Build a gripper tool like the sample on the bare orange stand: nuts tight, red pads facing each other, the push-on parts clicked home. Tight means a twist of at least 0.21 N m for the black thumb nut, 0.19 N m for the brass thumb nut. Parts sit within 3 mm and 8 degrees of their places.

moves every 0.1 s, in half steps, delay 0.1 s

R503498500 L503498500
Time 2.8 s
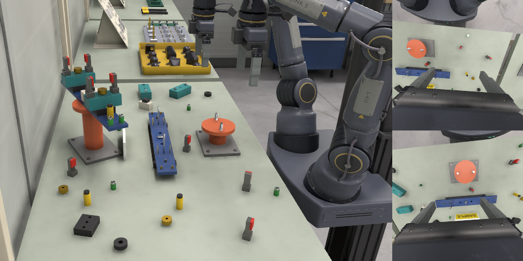C527 R508601574500600500516500401110e571554618 L535589505500600500517500401110e604553475

R503494500 L502494501
R502484501e500486500 L502484501e500486500
R502472501e500470500 L502472501e500470500
R503458500e500460500 L503458500e500460500
R503448500e498460499 L503448500e497460500
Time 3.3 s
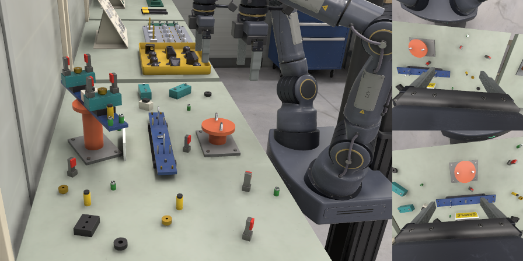C527 R508596574500600500516500401110e571551618 L535584505500600500517500401110e604549476

R503448500e497458498 L503448500e497458500
R502456501e498458499 L502458501e500458500
R502456501e498458499 L502456501e500456500
R503458500e500458500 L504456501e500458500
R503460500e500458500 L504460501e500458500
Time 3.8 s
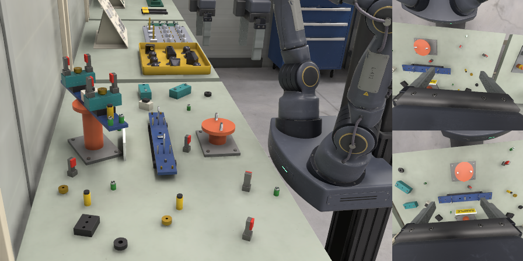C527 R508583574500600500517500401110e571540618 L535571505500600500517500401110e604538476

R503458500e500458500 L503460500e500458500
R502458501e500458500 L502458501e500458500
R502456501e500458500 L502456501e500458500
R503460500e500458500 L503460500e500458500
R503468500e502458501 L503468500e503458500
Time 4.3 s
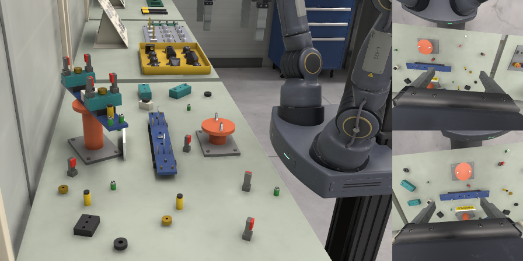C527 R508572574500600500516500401110e571528618 L535560505500600500517500401110e604527476

R503480500e500470503 L503480500e503470500
hold
hold
hold
hold
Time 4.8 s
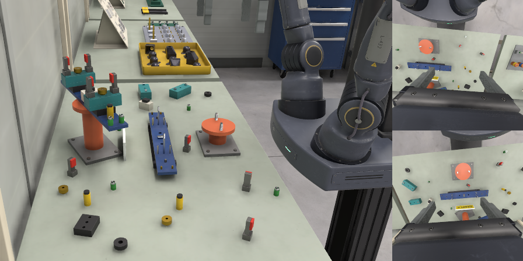C527 R508569574500600500517500401110e571522619 L535557504500600500517500401110e604520475

B500500499
B497495490
B492487474
L504498508 B488481461
B487480457
B490484467
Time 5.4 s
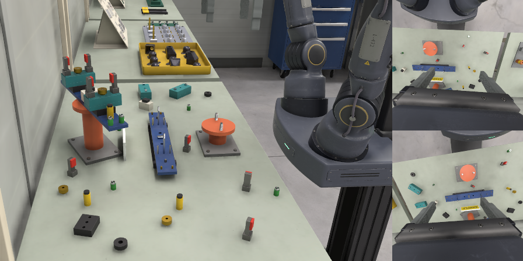C527 R512569586500600500510500400110e578522627 L534557515500600500510500400110e601520482

B496492482
B508495485
B523492473
B534487460
B535486457
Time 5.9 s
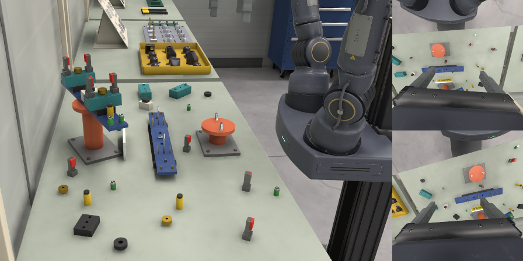C527 R514568602500600500500500400110e583522636 L530556529500600500500500400110e592520490

B526489468
hold
hold
R511494491
hold
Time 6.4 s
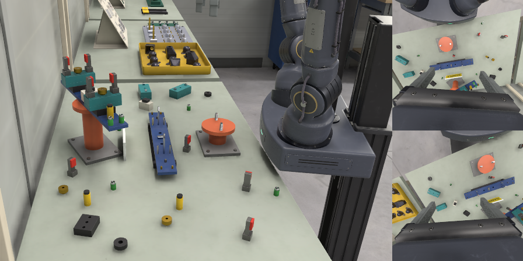C527 R507569617500600500491500400110e580522644 L516556543500600500491500400110e575521496

hold
hold
hold
hold
hold
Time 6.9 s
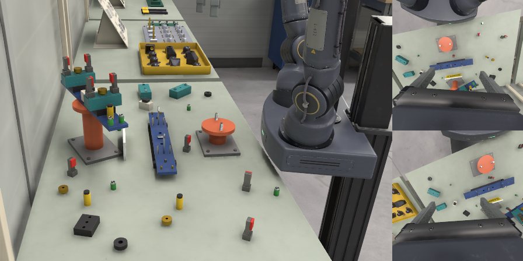C527 R506569617500600500491500400110e579522643 L515557543500600500491500400110e574520497

hold
R506526516500498500460 L492524504500510500464
R512554535500496500460 L481552509500520500500
R514574549500494500460 L472574512500528500500
R515582555500492500500 L467582516500532500500
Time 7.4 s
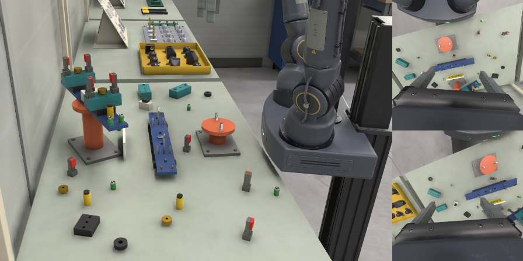C527 R507575620500600500492500400110e581522645 L513562543501600500483500401110e574521497

R515588558500492500500 L464588516500534500500
R515588558500492500460 L465590514502536501500
R518588557502492501463 L465590514500536503500
R517590559500494503500 L465592514500536503500
R515588558499494502500 L465588514502534501500
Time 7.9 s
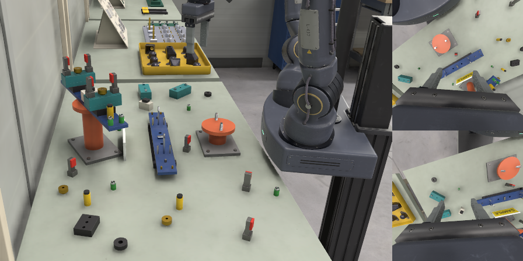C527 R511599636501600500500500400057e586523648 L503587548501600500452500412074e565521501

R515590558500492500500 L464590516500534500500
R517592559502492501500 L462592515500536500500
R517588556502492501500 L465590514502536501500
R518588557500492500500 L465590514500536503500
R517592559500492500500 L464590516500534503500
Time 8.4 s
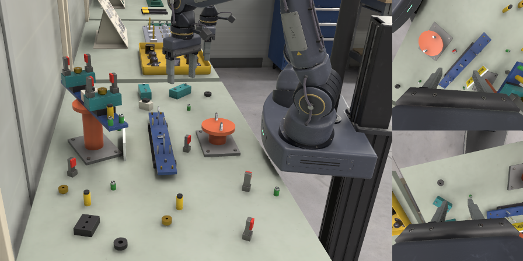C527 R515624652500600500507500400049e581524650 L492612552501600500426501433074e550526507

R515594558500492500500 L462592515500534500500
R514592552502492501500 L465590514500536500500
R513590544502492501500 L469584512500536503500
R512586535502494501500 L473578510502534501500
R508572523502496501500 L477578508502530501500
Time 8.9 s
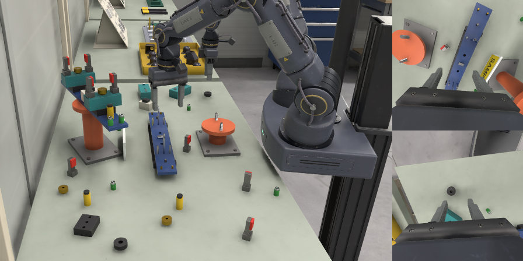C527 R518650667500600500515500401049e568532658 L482637556500600500408500461074e533536514

R505556511 L481578506502526501500
R500530503500498500500 L490562503502520501500
R503514500 L497550500499514502500
L500530500499508502500
L501514498
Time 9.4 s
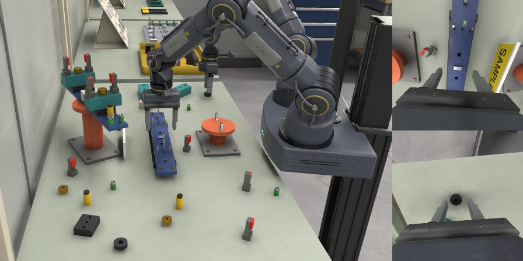C527 R519663670500600500517500402049e560539662 L478656558500600500402500482074e522547517

R501498498 L501504498
hold
hold
hold
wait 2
R502496497 L502496497
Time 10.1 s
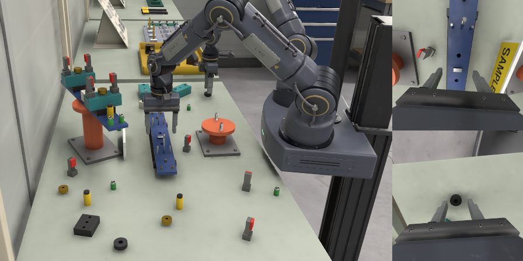C527 R519664670500600500517500401049e560539662 L478658558500600500401500484074e521548518

hold
hold
hold
L504516498
L504532498
L502534497
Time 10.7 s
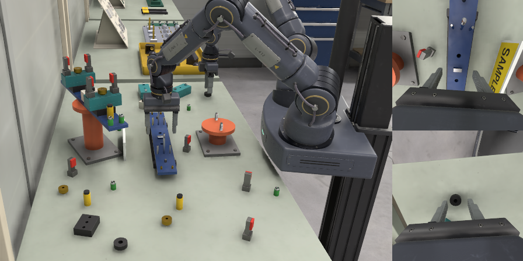C527 R519663670500600500517500401049e560538662 L478659558500600500401500484074e521548518

L501524498
L504512498
hold
hold
L501498498502500501460
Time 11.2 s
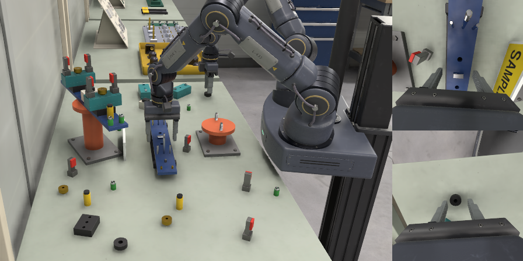C527 R519663670500600500517500401049e560538662 L478665557500600500401500484074e519551519

L501498498500500500460
L501498498500500500460
L503500500500500500460
L503500500500500500490
L503500500500500500490
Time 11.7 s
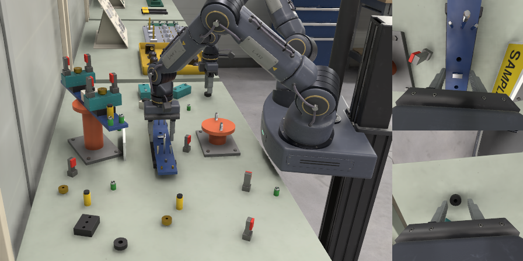C527 R519663670500600500517500401049e560538662 L478665557500600500401500484055e519551519

L503500500500500500490
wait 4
L506470499
L512438501
L533414506
L560412509
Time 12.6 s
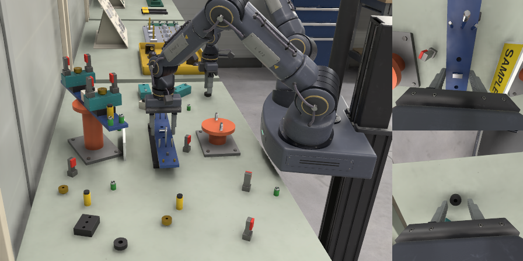C527 R519663670500600500517500401049e560538662 L480657558500600500401500484055e522547518

L583424510
L596446514
L604462516
L604472516
L607478515500498500500
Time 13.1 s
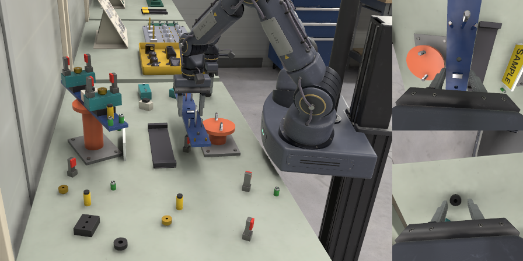C527 R519663670500600500517500401049e560538662 L504642562500600500401500484055e538533515

L600482512
L576494510
L553506508501502498500
L527512504
L510512500
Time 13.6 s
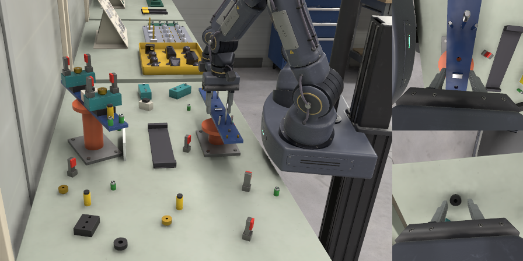C527 R519663670500600500517500401049e560538662 L525642565500600500401500483055e548526515

L501508498
L501502498
L501498498
hold
hold
hold
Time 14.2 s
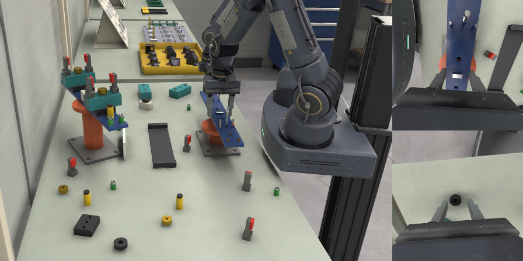C527 R519663670500600500517500401049e560538662 L525644565500600500401500483055e546527517

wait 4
L503500500
L503504500
L503506500
L503504500
hold
hold
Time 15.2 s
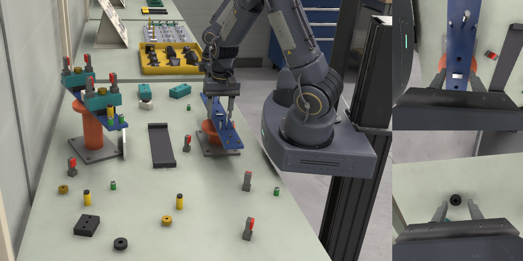C527 R519663670500600500517500401049e560538662 L525646565500600500401500483055e545528518

L501496498
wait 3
L502504497
L502514497
L501516498
L503516500
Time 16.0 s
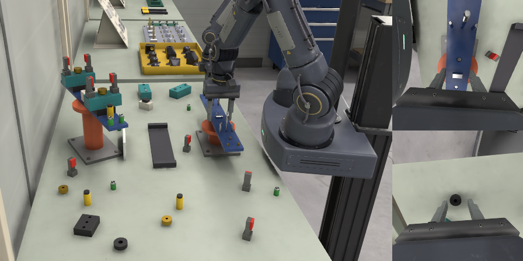C527 R519663670500600500517500401049e560538662 L525648565500600500401500483055e544529520

L503510500
L502504497
L502500497
hold
hold
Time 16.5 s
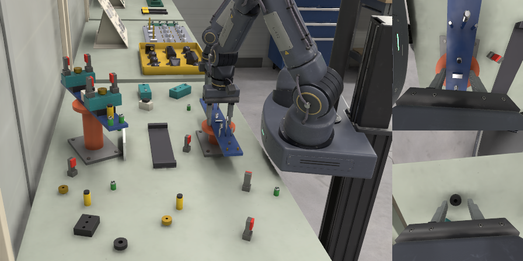C527 R519663670500600500517500401049e560538662 L525652565500600500401500483056e542530522

L501494498
hold
L501496498
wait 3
L501500498500500500510
L501500498500500500508
hold
hold
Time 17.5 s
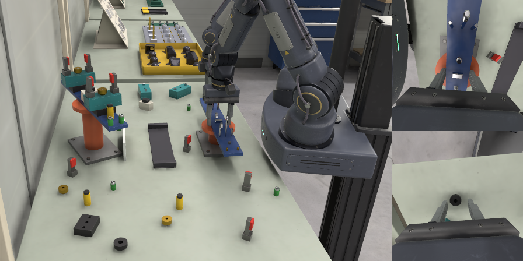C527 R519663670500600500517500401049e560538662 L525652565500600500401500483055e542530522

hold
L504498498
L502482497500498500500
L501454496500496500500
L490438476502490501500
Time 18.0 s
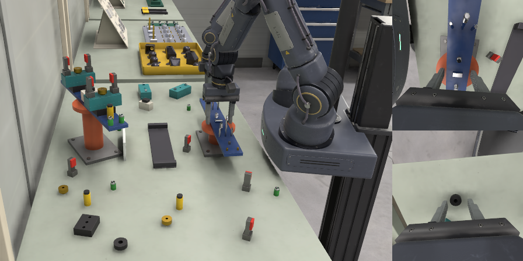C527 R519663670500600500517500401049e560538662 L525649565500600500402500482063e542529521

L475440443500484500500
L465456418500478500500
L461476411500474500500
L458490404500470500485
L456498403500466500500
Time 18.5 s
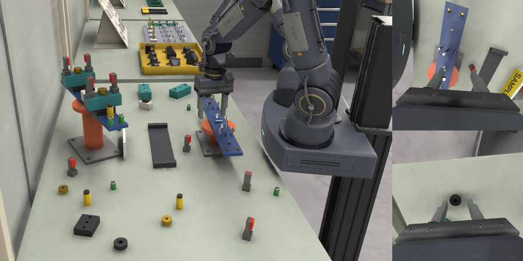C527 R519663670500600500517500401049e560538662 L517638547500600500407500464063e553525505

L454504399500464500500
L453508397499466502500
L454510399497470500500
L455510401498472499500
L453514400500474500500
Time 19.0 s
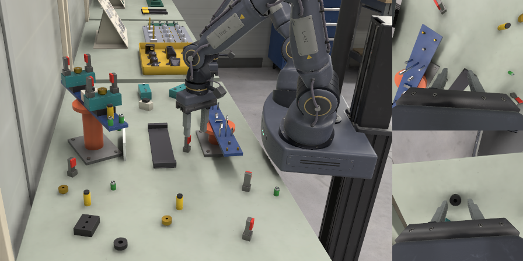C527 R519663670500600500517500401049e560538662 L504639520500600500422500437048e555526496

L453516397499474502500
L454516399499474502500
R503498500 L456514400499474502500
L456516397499474502500
L454516399500476500500
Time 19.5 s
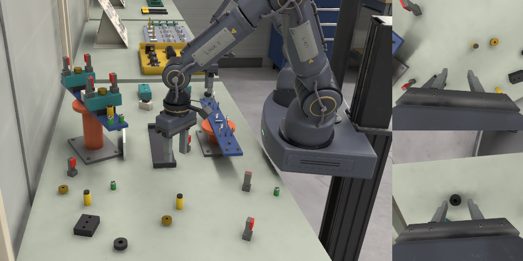C527 R519663670500600500517500401049e560538662 L491644493500600500440500420048e549531490

L453516400500476500500
L453516400499474502500
L456516400499474502500
L456516400499474502500
L455520404499470502500
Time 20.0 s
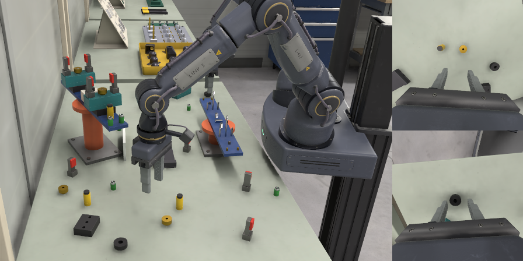C527 R519663670500600500517500401049e560538662 L479649465500600500461501408048e539541483

L455524404499466502500
L459528409500470500500
L463534417500476500500
L472540436499482502500
L482544460499488502500
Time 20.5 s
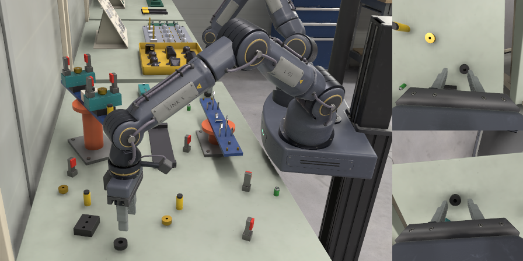C527 R519663670500600500517500401049e560538662 L467657440501600501487501401048e528559474

L491536481499492502500
L499520494
L500508500
hold
L502498501
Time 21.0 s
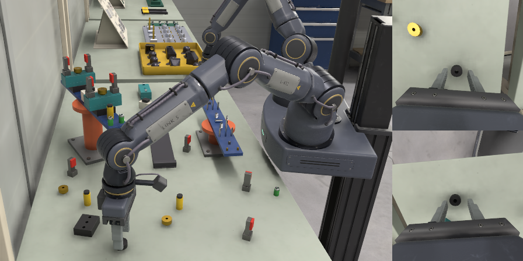C527 R519663670500600500517500401049e560538662 L465664436500600500492500400048e525568471

hold
hold
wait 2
L502498504
hold
hold
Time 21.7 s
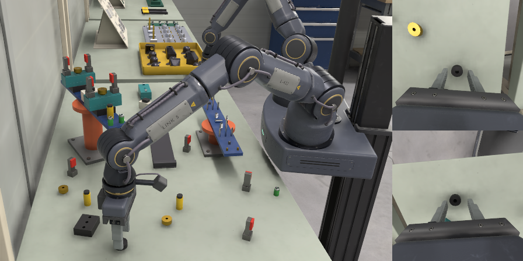C527 R519663670500600500517500401049e560538662 L465664437500600500491500400048e525568472

hold
L500512503
L498526503
L498526503
L499520504
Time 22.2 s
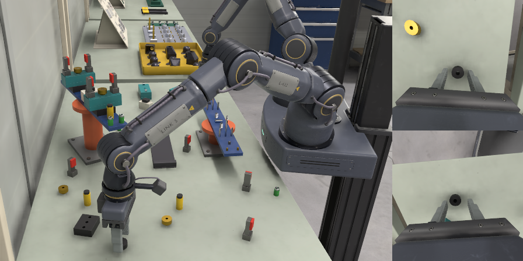C527 R519663670500600500517500401049e560538662 L465668437500600500491500400048e524570472

hold
L502502501
hold
L503500500500500500460
L503498500500500500460
L502498501500500500460
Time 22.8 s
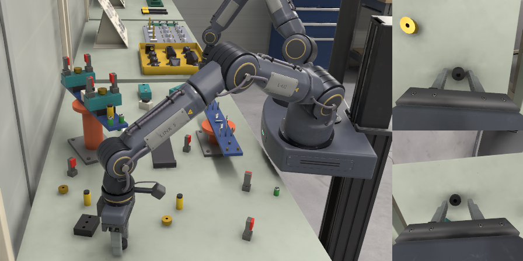C527 R519663670500600500517500401049e560538662 L464670438500600500491500400048e523571471

hold
L502498501500500500467
hold
hold
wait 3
L503468502500496500500
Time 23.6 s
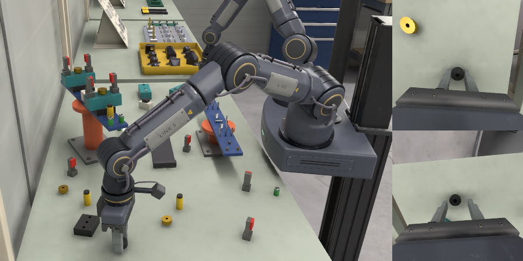C527 R519663670500600500517500401049e560538662 L464670438500600500491500400030e523571471

L506436509500488500500
L507412527499480502500
L511412550500476500500
L515420572500472500500
L521438588501468498500
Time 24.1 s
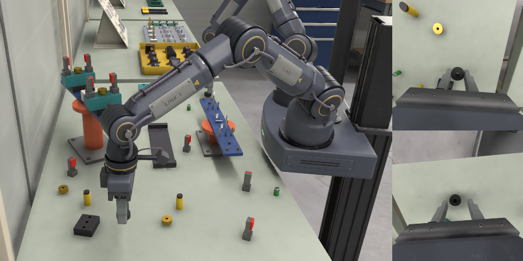C527 R519663670500600500517500401049e560538662 L466652445499600500507500400030e527558476

L522456597501468498500
L523468605500470500500
L525478606500472500500
L527484607501474498500
L528488606501476498500
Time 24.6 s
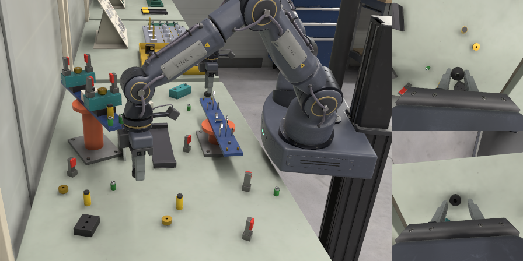C527 R519663670500600500517500401049e560538662 L471642473500600500535500406030e534541490

L533488605500476500500
L539488604500476500500
L542488599500474500500
L548488598500474500500
L553490594501476498500
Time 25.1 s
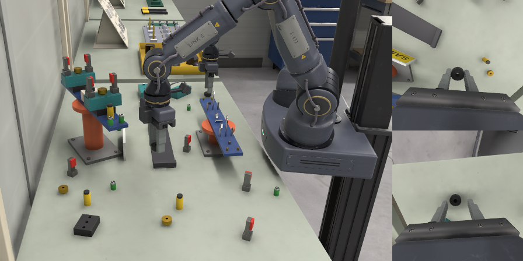C527 R519663670500600500517500401049e560538662 L481639501500600499556500417030e541532502

L558490591503476500500
L562488589502476501500
L567488585500476500500
L571490583501474498500
L576490579501474498500
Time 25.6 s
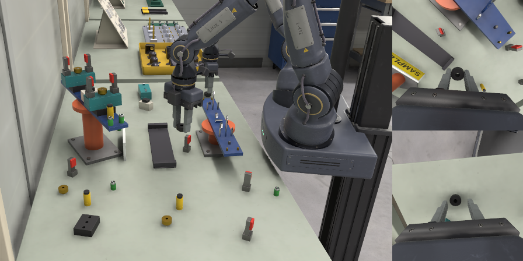C527 R519663670500600500517500401049e560538662 L497637526500600500574500432030e552525511

L577492577500474500500
L579494579500472500500
L580498577501470498500
L575506571503470500500
L564516563502474501500
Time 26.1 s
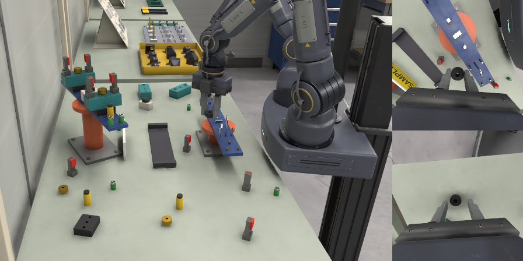C527 R519663670500600500517500401049e560538662 L518636548500600499589500454030e563520518

L547526544500482500500
L532532528501488498500
L513528512
L506520502
L501510498
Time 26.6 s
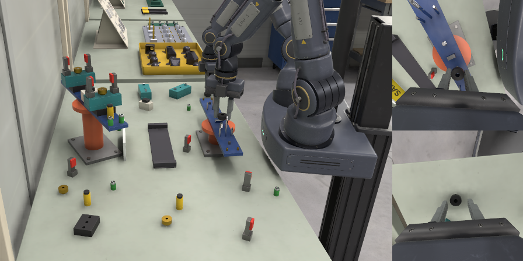C527 R519663670500600500517500401049e560538662 L527643557500600500594500465030e563521528

L501506498
L501502498
hold
hold
L501500498
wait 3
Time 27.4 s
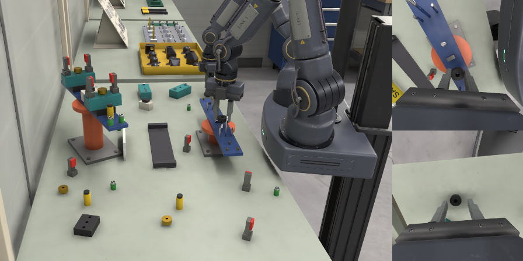C527 R519663670500600500517500401049e560538662 L527644557500600500594500465030e562521529

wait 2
L501500496
L499502494
L501504496500498500500
L502506497
L502508497
L501508498
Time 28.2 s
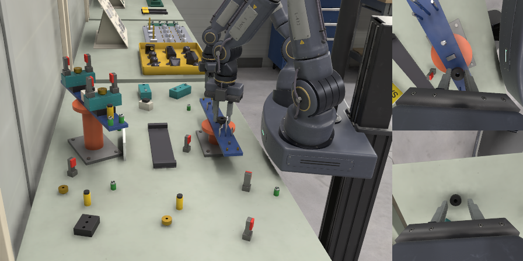C527 R519663670500600500517500401049e560538662 L526645556500600500594500466030e561522529

hold
hold
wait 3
L502500497
L503500495
hold
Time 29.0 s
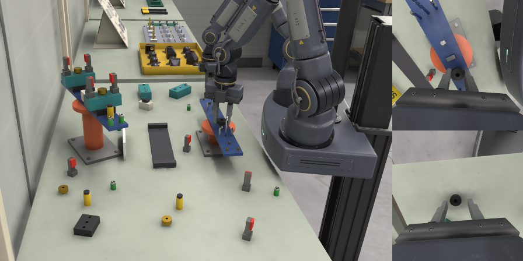C527 R519663670500600500517500401049e560538662 L526646556500600500594500466030e560522530

hold
L502504497
L502508497
L502508497
L502504497500508500500
L503502495500550500500
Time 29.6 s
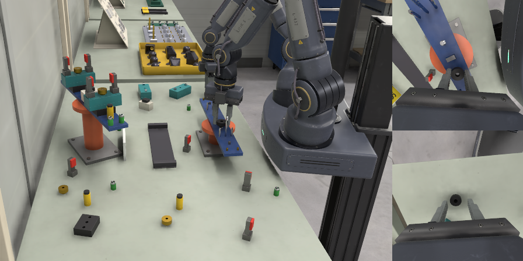C527 R519663670500600500517500401049e560538662 L526648556500600500594500466030e559522531

L503502495500594500500
L503502495500616500500
L503502495500618500500
L503502495500620500500
L503502495500622500500
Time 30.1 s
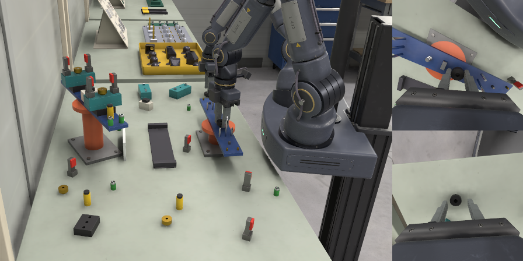C527 R519663670500600500517500401049e560538662 L526648556500600500542500409030e555523524

L503502495500620500500
L503502495500620500500
L503502495500622500500
L503502495500618500500
L503502495500618500500
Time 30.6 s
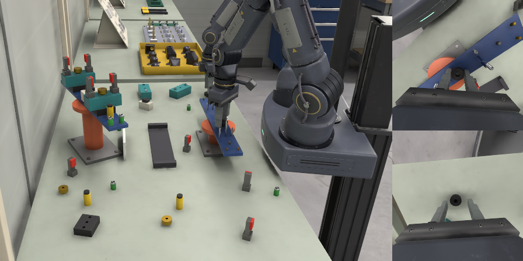C527 R519663670500600500517500401049e560538662 L526648556500600500437500423030e549526516

L503502495499620502500
L502502494499618502500
L502502494500620500500
L502502494500618500500
L502502494499620502500
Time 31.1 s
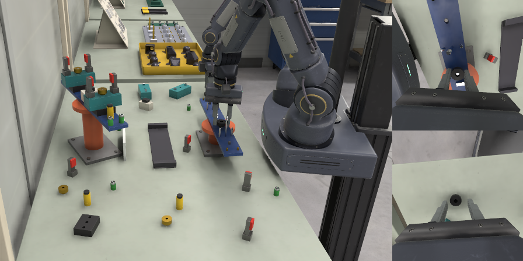C527 R519663670500600500517500401049e560538662 L526648556500600501402500522030e544529508

L502502494499620502500
L502502494500618500500
L502502494500620500500
L502502494499618502500
L502502494500618500500
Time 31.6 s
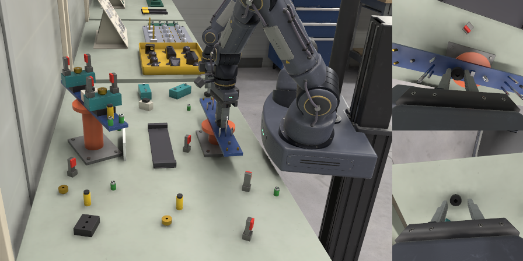C527 R519663670500600500517500401049e560538662 L526648556500600500476500597030e538534502

L502502494500620500500
L502502494500618500500
L502502494500612500500
L502502494500572500500
L502502494500528500500
